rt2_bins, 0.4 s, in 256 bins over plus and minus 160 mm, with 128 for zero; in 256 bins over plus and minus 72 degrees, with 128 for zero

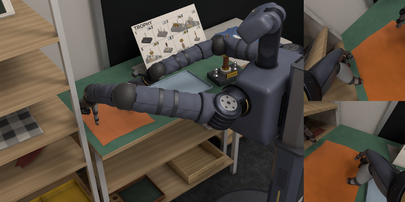R 622 172 841, 7 41 -91, 98 -18 -1, 47, tips 15 6 124, 15 92 126, 6 43 74, -10 40 66, -22 40 59. L 660 369 842, 0 0 -100, -98 19 0, 50, tips 15 -1 125, 15 -87 126, 6 -44 75, -10 -40 66, -21 -39 60. Base. Camera -546 1112 1918, 59 -55 -59, -71 -70 -6

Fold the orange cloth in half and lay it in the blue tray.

0 128 128 96 128 127 128 177 128 132 128 128 119 128 128 128 128 128 128 128 128 128 128 128 127 95 128 128 128 173 128 119 128 128 133 128 128 128 128 128 128 128 128 128 128 128 128 128
